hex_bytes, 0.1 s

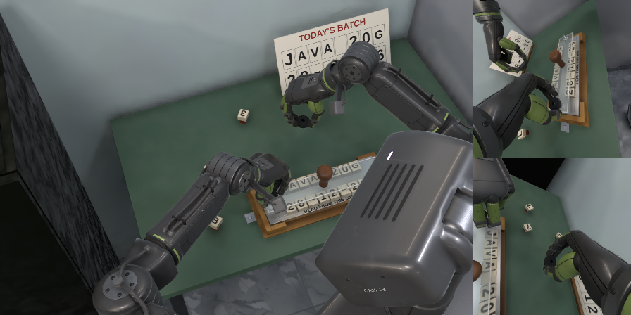R 96 1026 833, 2 100 1, -95 2 31, 20, tips 15 27 124, 23 61 125, 6 64 125, -10 41 57, -22 42 51. L 23 1062 663, 0 100 3, -65 2 -76, 29, tips 15 -23 125, 24 -67 125, 7 -66 126, -10 -43 56, -22 -42 50. Base. Camera 1130, -4 81 58, 100 5 0

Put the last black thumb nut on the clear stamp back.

86A6D280A7FB80875FF138008008008008008008008008008058167F680080080080080080080080080085A7FF7E67FF80080080080381980B80080D83380681483B800800800
